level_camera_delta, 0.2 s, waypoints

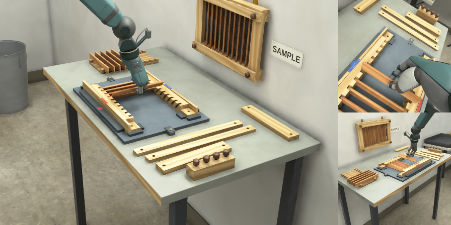R -94 692 1533, -8 80 59, 40 57 -72, 3, tips 15 37 124, 21 55 125, 5 55 125. Base. Camera 763, 1 46 89, 100 -1 0

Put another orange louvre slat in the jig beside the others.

R500510498500500500498t501509497i500494498m500496498 B500500500
